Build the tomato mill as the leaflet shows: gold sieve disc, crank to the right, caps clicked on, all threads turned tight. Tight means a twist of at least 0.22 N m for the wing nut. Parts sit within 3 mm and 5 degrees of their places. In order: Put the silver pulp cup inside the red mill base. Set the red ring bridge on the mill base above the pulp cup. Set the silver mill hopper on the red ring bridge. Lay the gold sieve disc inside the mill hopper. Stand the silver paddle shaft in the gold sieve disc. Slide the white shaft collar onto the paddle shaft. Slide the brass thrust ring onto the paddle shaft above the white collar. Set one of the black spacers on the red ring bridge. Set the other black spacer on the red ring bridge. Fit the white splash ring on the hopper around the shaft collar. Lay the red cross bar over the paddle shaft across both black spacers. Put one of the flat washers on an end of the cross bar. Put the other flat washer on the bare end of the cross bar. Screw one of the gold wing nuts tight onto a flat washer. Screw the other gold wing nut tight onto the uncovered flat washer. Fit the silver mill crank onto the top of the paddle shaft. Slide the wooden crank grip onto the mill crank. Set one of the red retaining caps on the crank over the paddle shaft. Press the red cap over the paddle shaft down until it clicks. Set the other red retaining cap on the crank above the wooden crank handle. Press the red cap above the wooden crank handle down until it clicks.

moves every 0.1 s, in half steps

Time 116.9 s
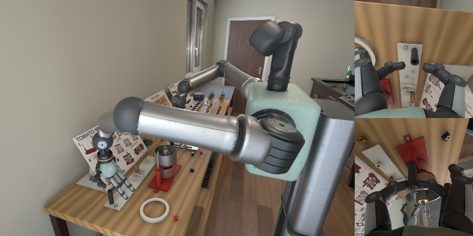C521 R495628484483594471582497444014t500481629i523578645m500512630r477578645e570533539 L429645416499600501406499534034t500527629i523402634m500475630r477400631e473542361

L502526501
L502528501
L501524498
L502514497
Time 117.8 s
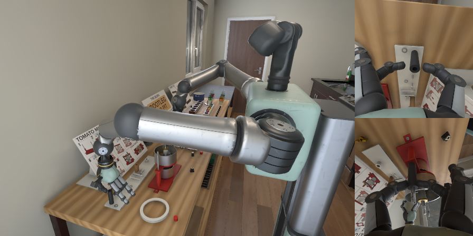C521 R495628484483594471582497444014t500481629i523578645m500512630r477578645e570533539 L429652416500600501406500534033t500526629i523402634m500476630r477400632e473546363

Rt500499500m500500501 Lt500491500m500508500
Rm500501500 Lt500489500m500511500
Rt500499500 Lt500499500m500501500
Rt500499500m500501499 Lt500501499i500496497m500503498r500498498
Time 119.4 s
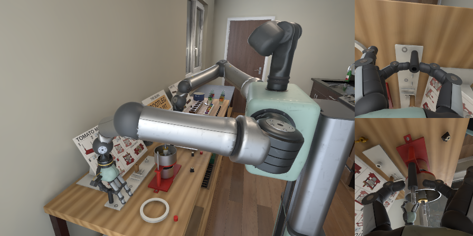C521 R495627484483594471583497444034t500473629i523603629m500525631r477602629e570533539 L429650416500600501406500534015t500518629i523420644m500486630r477415642e473545362

R514466504506496497500 L504456498i500502501r500502501
R531454511513490494500 L507434500
R547448515518484489500 L512416503i500501501r500501500
R553446519522482490500 L525408510
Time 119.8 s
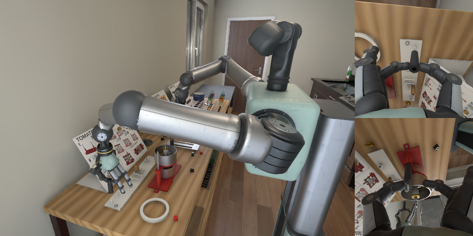C521 R503617488491598480587498451034t500473629i523603629m500525631r477602629e573527537 L430634417500600501406499534015t500518629i523421645m500486630r477417643e474537360

R555446520523480488500e505448480 L538408518i500501500r500502501
R551448520522482490500 L553418524498498499500r500504502
R547452518521484491500 L563428532499498497500
R539462513518486492500 L573444538
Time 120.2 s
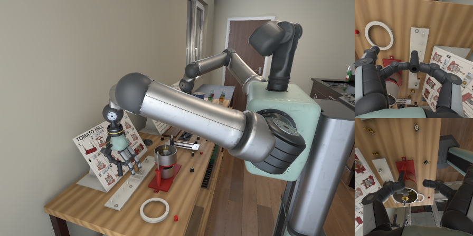C521 R514607493499600495593499463034t500473629i523603629m500525631r477602629e576517534 L442617423500600501406500533015t500518629i523422645m500486630r477420644e477527359

R527472509513490494500 L578454541e518458520
R513486505 L580460542e524452526
R506496501503498499500 L583460544499500497500
L583460544e522466529
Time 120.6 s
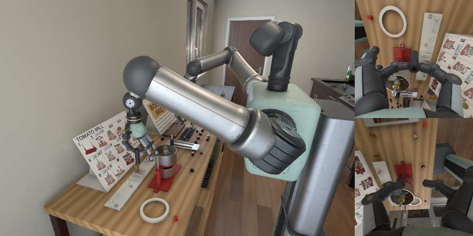C521 R516604494501600500594499466034t500473629i523603629m500525631r477602629e577514533 L461608433501600500406501534015t500518629i523422645m500486630r477420645e481518363

L582460543e526460531
L579464539e524470530
L571468534e519482527
L553480524
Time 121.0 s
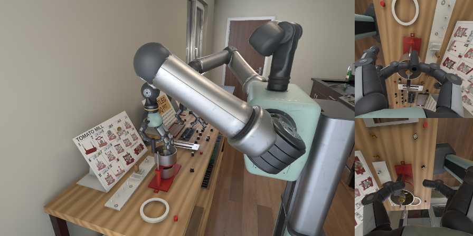C521 R516604494501600500594499466034t500473629i523603629m500525631r477602629e577514533 L477601442501600500406501534015t500518629i523422645m500486630r477421645e487510368

L533492515
L516500505
R500498496
hold
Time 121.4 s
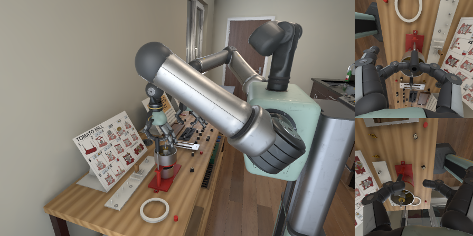C521 R516604494501600500594499466034t500473629i523603629m500525631r477602629e577514533 L480601443502600500406501534015t500518629i523422645m500486630r477421645e487510370

L502498497
hold
hold
L502500497
L502502497501502498500
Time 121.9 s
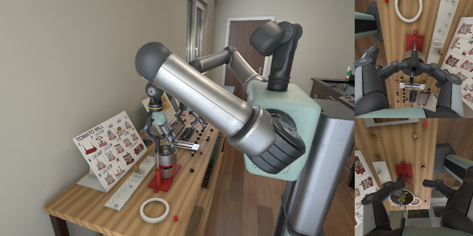C521 R516604494501600500594499466034t500473629i523603629m500525631r477602629e577514533 L480601443502600500406501534015t500518629i523422645m500486630r477421645e487510370

L502504497
L502506497500500500500
L502506497
L502506497
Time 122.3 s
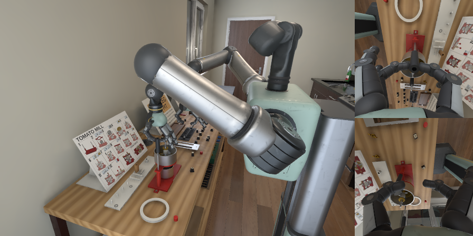C521 R516604494501600500594499466034t500473629i523603629m500525631r477602629e577514533 L480603443502600500406502534015t500518629i523422645m500486630r477421645e487511370

hold
hold
hold
hold
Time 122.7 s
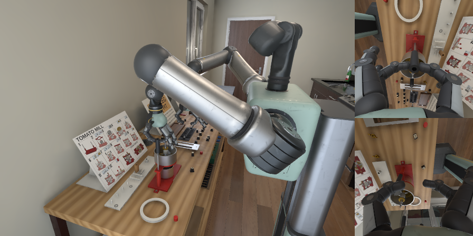C521 R516604494501600500594499466034t500473629i523603629m500525631r477602629e577514533 L480603443502600500406502534015t500518629i523422645m500486630r477421645e487511370

hold
L500500496
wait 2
L502498497
hold
L502500497
L502518497
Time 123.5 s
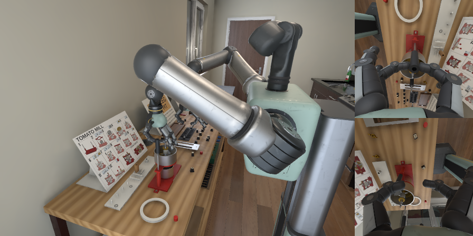C521 R516604494501600500594499466034t500473629i523603629m500525631r477602629e577514533 L480603443502600500406502534015t500518629i523422645m500486630r477421645e486511370

L502540497
L502554497
L500560496
L502562497
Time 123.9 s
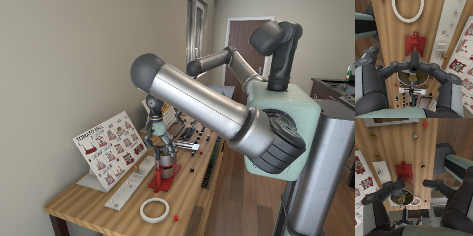C521 R516604494501600500594499466034t500473629i523603629m500525631r477602629e577514533 L480615443502600500406502534014t500518628i523422645m500486630r477421645e483518371

L502560497
L502550497t500496498m500509495r500501500
L502538497t500495498m500510494
L502520497m500509495r500502500
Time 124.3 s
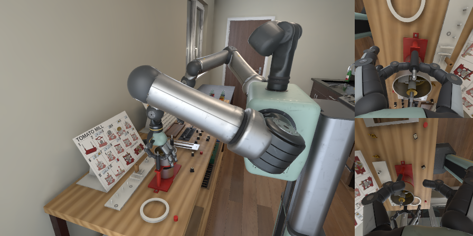C521 R516604494501600500594499466034t500473629i523603629m500525631r477602629e577514533 L480626443502600500406502534015t500518628i523422645m500486630r477422645e481525373

Lt500497499m500506497
Lt500498500i500498499r500498499
Lt500497499
Lt500498499m500504498
L502498497t500499500i500501500m500501500r500501500
L502496497t500500499m500499500r500502501
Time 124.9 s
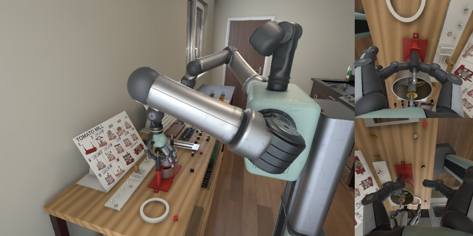C521 R516604494501600500594499466034t500473629i523603629m500525631r477602629e577514533 L480627443502600501406502534016t500519629i523421644m500485630r477421644e481525373

Lt500501500i500501501
hold
L502498497t500501500m500499500
Lt500503500i500499499m500496500r500499499
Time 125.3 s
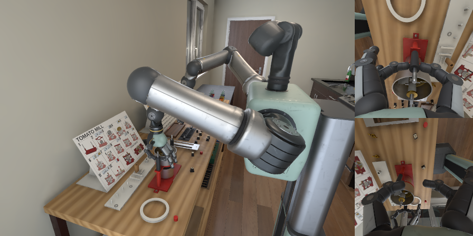C521 R516604494501600500594499466034t500473629i523603629m500525631r477602629e577514533 L480626443502600501406502534018t500520629i523422645m500484630r477423645e481525373

L502490497t500507500i500491495m500493500r500491495e505490503
L502482497t500507500i500486492m500492500r500484491
L501478498t500505500i500484490r500483490
L501482498t500502500i500485490
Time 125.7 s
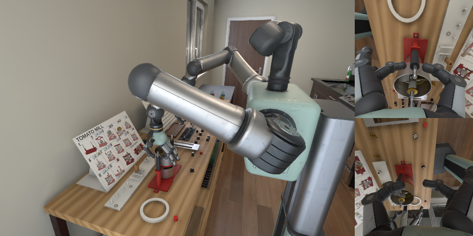C521 R516604494501600500594499466034t500473629i523603629m500525631r477602629e577514533 L480624443502600501406502534030t500526629i523412640m500477630r477412639e482522373

L501488498r500491494
L502496497i500493495r500493495
Lr500495496
hold
Lm500499501
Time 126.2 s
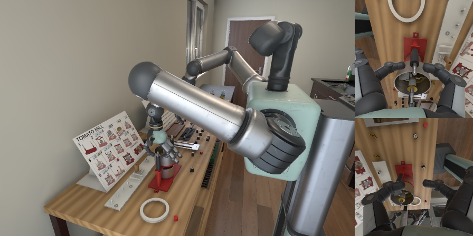C521 R516604494501600500594499466034t500473629i523603629m500525631r477602629e577514533 L480622443502600501406502534034t500527629i523399631m500475630r477399631e482522372

Lt500505507i500502502m500494507r500502502
Lt500518515i500510507m500479515r500511508
Lt500534517i500520513m500463516r500517511
Lt500541510i500518511m500460509r500522513
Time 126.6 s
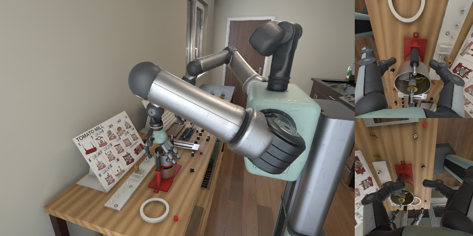C521 R516604494501600500594499466034t500473629i523603629m500525631r477602629e577514533 L480622443502600501406502534086t500550645i523416643m500446647r477412640e482522372

Lt500528503i500510505r500517508
Lt500519498i500502500m500487498
Li500498498m500496499
Li500496497
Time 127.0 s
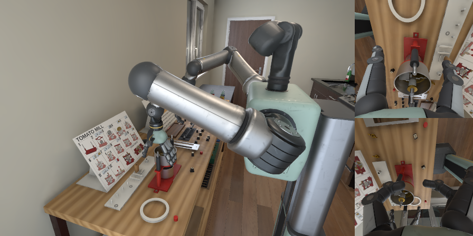C521 R516604494501600500594499466034t500473629i523603629m500525631r477602629e577514533 L480622443502600501406502534126t500575645i523426648m500426647r477426646e482522372

L501500494
L500514479
L499532462
L497548445
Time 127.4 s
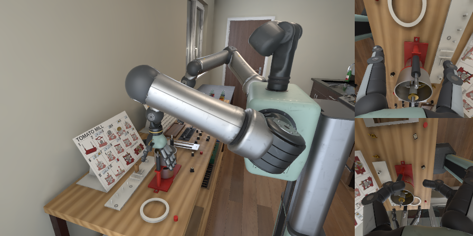C521 R516604494501600500594499466034t500473629i523603629m500525631r477602629e577514533 L479627438502600501406502534126t500576645i523426648m500426647r477426646e480524369

L499558435501500503500
L498562427
L498562427
L500564428e485530454
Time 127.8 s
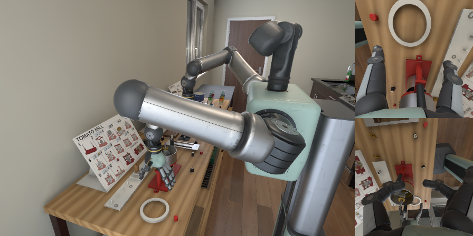C521 R516604494501600500594499466034t500473629i523603629m500525631r477602629e577514533 L478641422501600501406501534126t500576645i523426648m500426647r477426646e476531359

L499564430
L500558433501502503500
L500552440
L500540456
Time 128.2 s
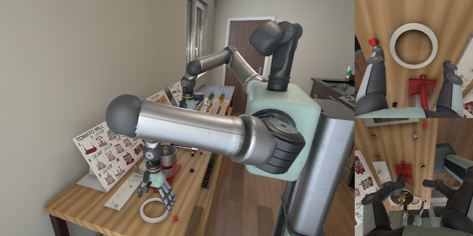C521 R516604494501600500594499466034t500473629i523603629m500525631r477602629e577514533 L478654409500600501406500535126t500576645i523426648m500426647r477426646e473537349

L500530472
L501516487
hold
hold
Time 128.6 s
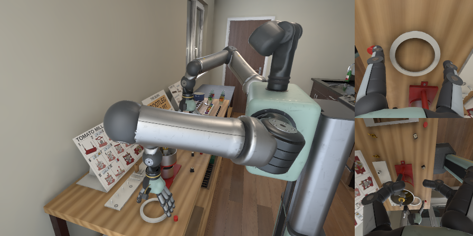C521 R516604494501600500594499466034t500473629i523603629m500525631r477602629e577514533 L477657407500600501406500535126t500576645i523426648m500426647r477426646e473540347

hold
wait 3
L502498501
hold
hold
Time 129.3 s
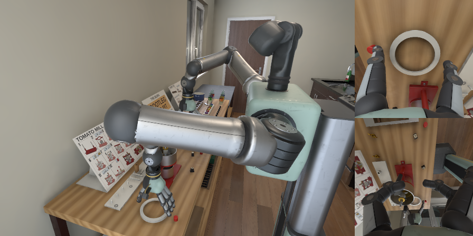C521 R516604494501600500594499466034t500473629i523603629m500525631r477602629e577514533 L478657407500600501406500535126t500576645i523426648m500426647r477426646e473540347

hold
L498510499e497518501
L498522499499498502500e494536499
L499526497
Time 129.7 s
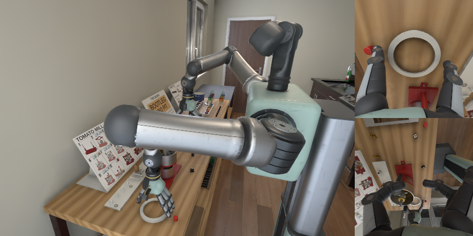C521 R516604494501600500594499466034t500473629i523603629m500525631r477602629e577514533 L477660407500600501406499534126t500576645i523426648m500426647r477426646e472544347

L501522498
hold
L503502499i500496497
Li500497497
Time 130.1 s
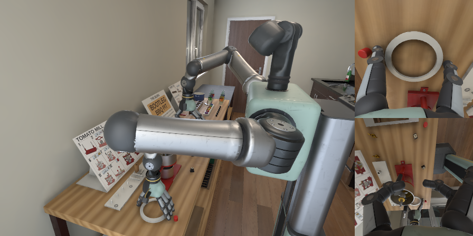C521 R516604494501600500594499466034t500473629i523603629m500525631r477602629e577514533 L477663407499600500406499534126t500576645i523426648m500426647r477426646e472546347

Li500496496
Lt500498500i500501497m500502500r500503500
Lt500495500i500506498m500505500r500506500
Lt500492500i500509499m500508500
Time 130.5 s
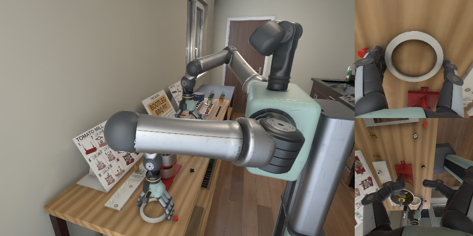C521 R516604494501600500594499466034t500473629i523603629m500525631r477602629e577514533 L477663407499600500406499534126t500574645i523429647m500428647r477429646e472546348

L501498498t500495500i500505500m500504500r500505500
Lt500499500i500505500m500499500r500505500
Lt500498502i500501501m500503501r500502501
Lt500491503i500504501m500507502r500503501
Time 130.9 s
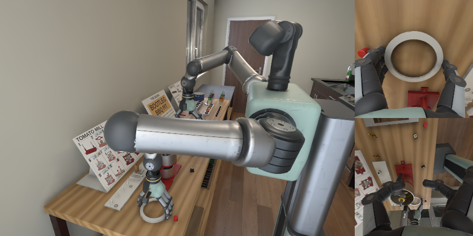C521 R516604494501600500594499466034t500473629i523603629m500525631r477602629e577514533 L477663407499600501406499534123t500571645i523435647m500430647r477434646e472546347

Lt500484504i500507502m500509502r500506502
Lt500484504m500509502r500507502
L501494498t500484503i500508502m500511502r500508502
L501488498
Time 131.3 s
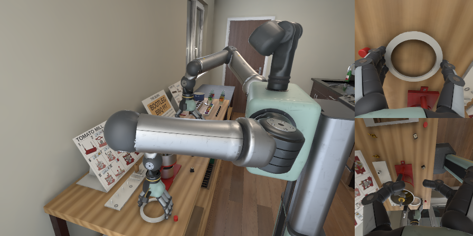C521 R516604494501600500594499466034t500473629i523603629m500525631r477602629e577514533 L477662407499600501406499534119t500568646i523436647m500432646r477435647e472546347

L501474498
L496460495500502500500
L480446486500504500500
L462436473501506498500
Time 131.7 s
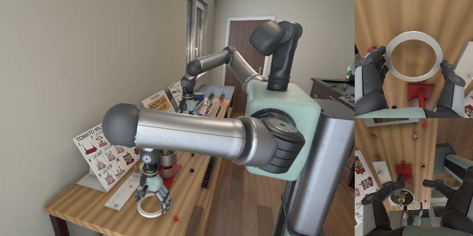C521 R516604494501600500594499466034t500473629i523603629m500525631r477602629e577514533 L474652405499600501407499536119t500568646i523436647m500432646r477435647e473541344

L450432466501508498500
L442430464500510500500
L442430464500510500500
L440430463500508500500e518458469
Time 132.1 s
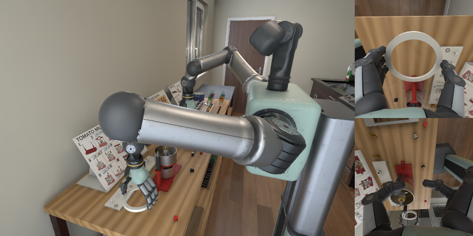C521 R516604494501600500594499466034t500473629i523603629m500525631r477602629e577514533 L461637398500600501410499543119t500568646i523436647m500432646r477435647e476532334

L442430464500508500500
L442428464500510500500
L443432462500510500500
L443432462500508500500
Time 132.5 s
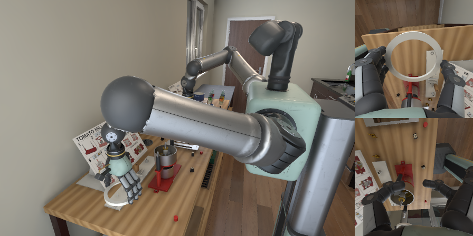C521 R516604494501600500594499466034t500473629i523603629m500525631r477602629e577514533 L447622390500600501413499549119t500568646i523436647m500432646r477435647e480524328

L442430464500508500500
L442430464499510502500
L444432465499510502500
L449436468500508500500e511470518
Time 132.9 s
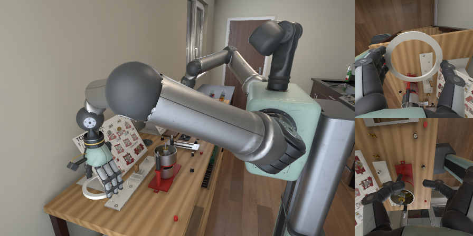C521 R516604494501600500594499466034t500473629i523603629m500525631r477602629e577514533 L435607382500600501417499555119t500568646i523436647m500432646r477435647e483518327

L459448474500506500500
L472462481499504502500
L485480489499502502500
Li500508501m500512503r500507501
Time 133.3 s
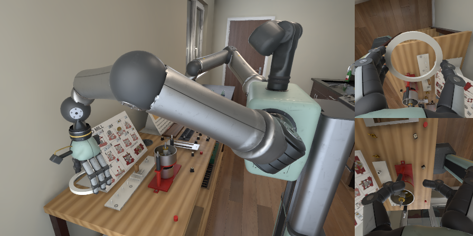C521 R516604494501600500594499466034t500473629i523603629m500525631r477602629e577514533 L429601379500600501418499558119t500568646i523436647m500432646r477435647e485514329

hold
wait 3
L503500499
hold
hold
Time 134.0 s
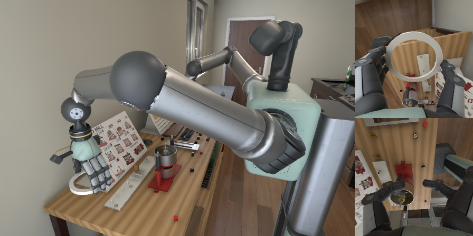C521 R516604494501600500594499466034t500473629i523603629m500525631r477602629e577514533 L429601379500600501418499557119t500569646i523437647m500432647r477436647e485514329

hold
B500498501
B499493502
L504498500 B498486504
B497478506
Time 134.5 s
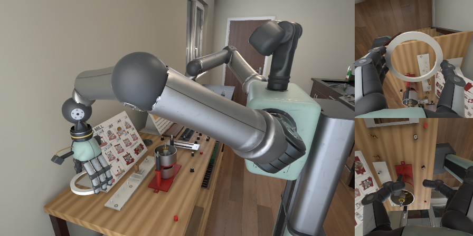C521 R516604495501600500594499467034t500473629i523603629m500525631r477602629e577514535 L430601380500600501418499557119t500569646i523437647m500432647r477436647e487514331

B497470508
B496463509
B495457511
B494452513
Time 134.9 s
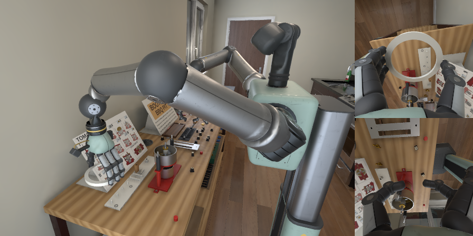C521 R521604508501600500595499469034t500473629i523603629m500525631r477602629e581514549 L438601390500600501416499555119t500569646i523437647m500432647r477436647e496514342

B494447515
B494442516
B493438516
B493436517
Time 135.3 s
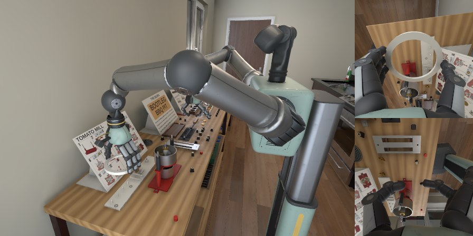C521 R527604526501600500597499474034t500473629i523603629m500525631r477602629e584514571 L450601405499600501414499550119t500569646i523437647m500432647r477436647e509514360

B492433518
B492431519
B492430519
B493430519
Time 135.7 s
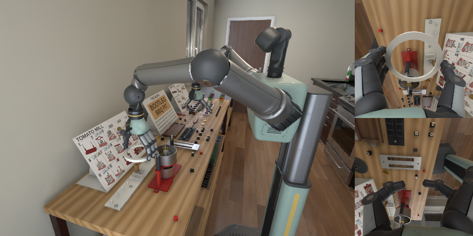C521 R533604550501600500598499480034t500473629i523603629m500525631r477602629e588514597 L463601424499600501411499545119t500569646i523437647m500432647r477436647e525514383

B493433518
B493435517
B493438516
B493441516
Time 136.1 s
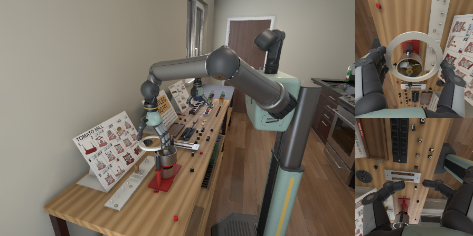C521 R538604574501600500599499485034t500473629i523603629m500525631r477602629e590514623 L474601444499600501409499541119t500569646i523437647m500432647r477436647e539514406

B494445515
B495451513
B495457512
B495462510
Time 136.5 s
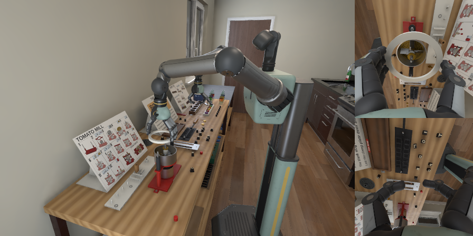C521 R540604591501600500599499489034t500473629i523603629m500525631r477602629e590514643 L483601459499600501407499537119t500569646i523437647m500432647r477436647e548514423

B496469508
B497476507
B498483505
B499491502
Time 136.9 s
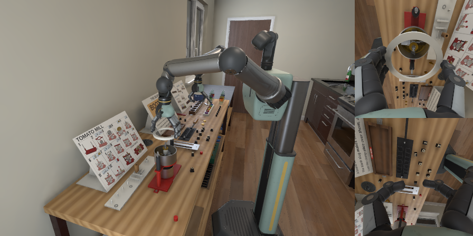C521 R541604600501600500600499491034t500473629i523603629m500525631r477602629e590514653 L487601467499600501406499535119t500569646i523437647m500432647r477436647e553514432

hold
hold
hold
hold
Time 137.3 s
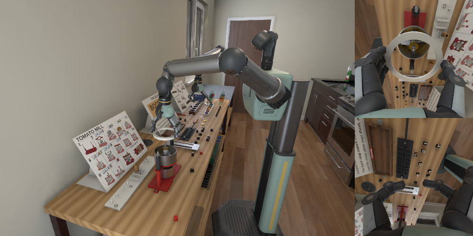C521 R541604600501600500600499491034t500473629i523603629m500525631r477602629e590514653 L486601467499600501406499535119t500569646i523437647m500432647r477436647e553514433

hold
hold
hold
hold
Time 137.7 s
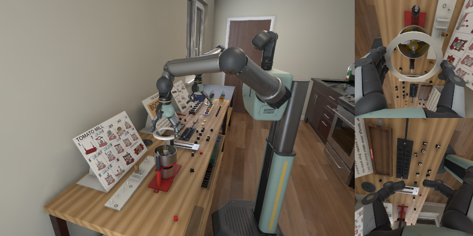C521 R541604600501600500600499491034t500473629i523603629m500525631r477602629e590514653 L487601467499600501406499535119t500569646i523437647m500432647r477436647e553514433

hold
R497510521501512498500t500497500m500503500 L503478499
R492524546499526497500t500493500m500507500 L503460499
R489530558498532496500t500490504m500510504 L502462497
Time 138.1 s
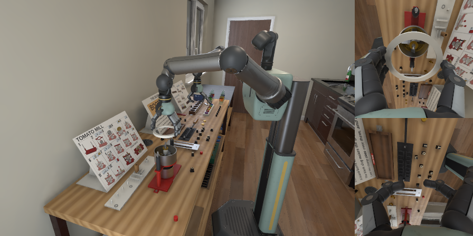C521 R540607605502600500598498482039t500471629i523603629m500528631r477602629e591517655 L487597467499600501406499535119t500569646i523437647m500432647r477436647e554512434

R489532563498534496500t500488509m500511509 L501476494
R486532564500536496500t500489511m500510511 L500494488
R486532561500536496500 L500512484
R487532559499536497500e506522513 L501538487499500502500
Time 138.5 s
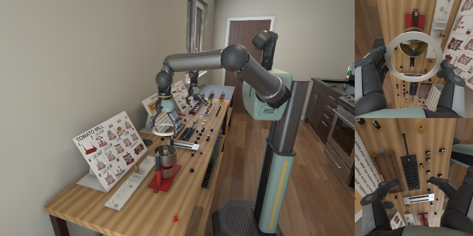C521 R537614619505600498590494457065t500458639i523603629m500541642r477602629e593523660 L486595465499600501406499535119t500569646i523437647m500432647r477436647e555512433

R488532560498536496500e506522513 L502562492t500485503m500513503r500506501
R487530562498536496500e503522511 L504568498
R486532564498536496500e501522510 L504566500
R486534564498536499500 L503560502
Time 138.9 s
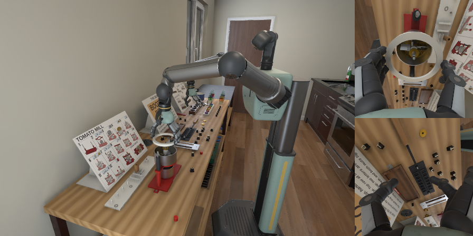C521 R534622633507600493574490434067t500456641i523603629m500541643r477602629e595528663 L486610464499600500406499535119t500569646i523437647m500432647r477436647e552518430

R487532562498536499500 L503550499
R488532560497534498500t500501500 L503540499
R488530560497534498500 L504530498e487530499
R488530560497536498500 L503514499e489524498
